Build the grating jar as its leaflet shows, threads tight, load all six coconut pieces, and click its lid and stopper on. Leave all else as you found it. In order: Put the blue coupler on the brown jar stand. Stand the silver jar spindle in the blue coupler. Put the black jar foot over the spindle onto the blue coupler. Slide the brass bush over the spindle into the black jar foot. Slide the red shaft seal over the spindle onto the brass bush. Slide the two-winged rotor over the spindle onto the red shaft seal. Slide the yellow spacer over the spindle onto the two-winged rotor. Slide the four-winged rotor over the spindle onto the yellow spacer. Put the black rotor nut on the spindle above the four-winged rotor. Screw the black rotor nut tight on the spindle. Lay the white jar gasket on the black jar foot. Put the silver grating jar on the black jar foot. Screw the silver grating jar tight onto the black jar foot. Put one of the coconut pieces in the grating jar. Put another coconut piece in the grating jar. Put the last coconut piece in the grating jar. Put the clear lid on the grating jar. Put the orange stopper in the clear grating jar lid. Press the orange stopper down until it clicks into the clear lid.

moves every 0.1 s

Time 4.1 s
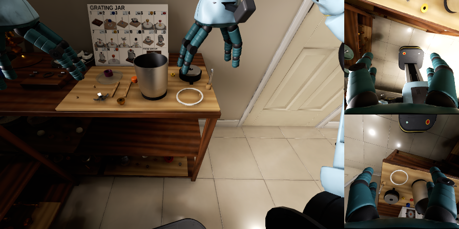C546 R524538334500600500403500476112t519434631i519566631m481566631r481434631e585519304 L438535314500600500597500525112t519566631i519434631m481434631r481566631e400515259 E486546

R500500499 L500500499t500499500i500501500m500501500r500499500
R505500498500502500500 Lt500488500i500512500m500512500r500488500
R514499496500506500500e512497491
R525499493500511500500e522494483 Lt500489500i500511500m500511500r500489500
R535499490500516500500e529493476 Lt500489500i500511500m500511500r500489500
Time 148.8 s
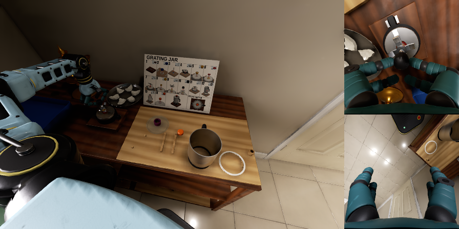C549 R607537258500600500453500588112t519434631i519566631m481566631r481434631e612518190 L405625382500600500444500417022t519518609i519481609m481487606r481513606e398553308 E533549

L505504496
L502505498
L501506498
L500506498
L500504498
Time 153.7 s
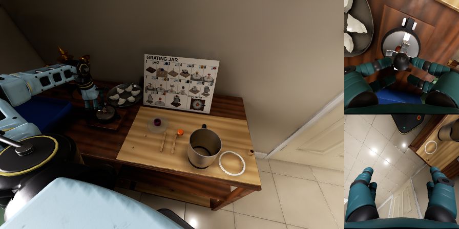C549 R607537258500600500453500588112t519434631i519566631m481566631r481434631e612518190 L407629378500600500518500402033t519524609i519475609m481480607r481520606e397553305 E533549

L507498494500442500500r500504502
L509499496500434500500
L509499498500430501500r500502501
Re500500499 L509499501500429501500m500499500e502504503
L507499503500428500500
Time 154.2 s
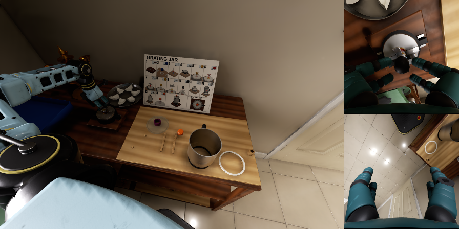C549 R607537258500600500453500588112t519434631i519566631m481566631r481434631e612518191 L410629377500600499588500452033t519525609i519476609m481477609r481524609e396553305 E533549

L505499505501428500500
L502499505500428500500
L501499504500428500500
L500499502500428500500
L500499500500428501500
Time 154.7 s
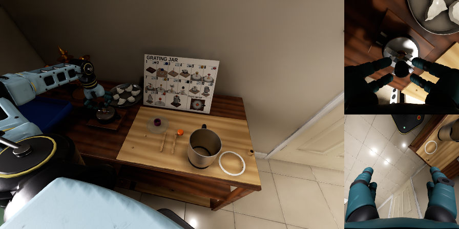C549 R607537258500600500453500588112t519434631i519566631m481566631r481434631e612518190 L411629379501600499592500540033t519525609i519476609m481476609r481524609e397553306 E533549

L500499499500428501500
L500499499500428501500
L500499499500428501500
L500499499500428500500
L500499499500428500500
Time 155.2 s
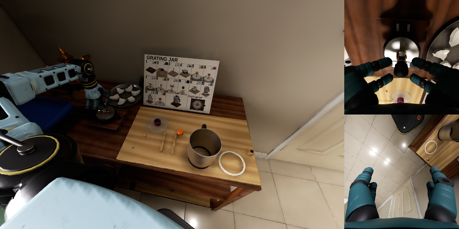C549 R607537258500600500453500588112t519434631i519566631m481566631r481434631e612518190 L411629379500600500505500600033t519525609i519476609m481476609r481524609e398553306 E533549

L500500499500428500500
L500499499500428500500
L501499498500428500500
Re500500500 L501499498500428500500e500503499
L500499498500428500500
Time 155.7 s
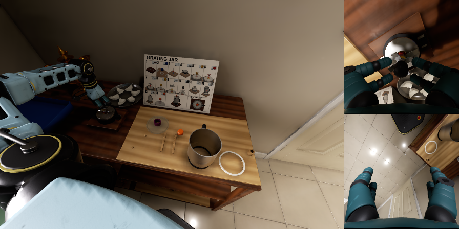C549 R607537258500600500453500588112t519434631i519566631m481566631r481434631e612518190 L411629379500600500418500557033t519525609i519476609m481476609r481524609e397553306 E533549

L500499499500428500500
L500499499500428500500
L500499499500428500500
L500499499500428500500
L500499499500429500500
